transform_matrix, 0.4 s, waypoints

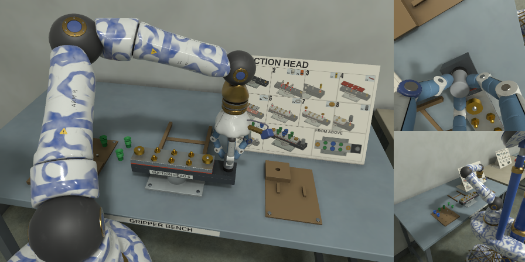R 368 -292 961, 1 -1 -100, -40 92 -1, 21, tips 0 -18 146, 15 10 146, -17 10 147. Base. Camera -243 -196 1494, 81 -1 -59, 0 -100 1
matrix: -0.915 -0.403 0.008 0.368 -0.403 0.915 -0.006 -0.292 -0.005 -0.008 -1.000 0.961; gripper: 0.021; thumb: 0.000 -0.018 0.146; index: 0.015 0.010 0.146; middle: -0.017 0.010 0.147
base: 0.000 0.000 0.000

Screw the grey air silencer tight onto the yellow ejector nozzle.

matrix: -0.934 -0.358 0.006 0.368 -0.358 0.934 -0.004 -0.292 -0.004 -0.006 -1.000 0.961; gripper: 0.006; thumb: 0.000 -0.004 0.140; index: -0.003 0.000 0.135; middle: 0.001 -0.002 0.136
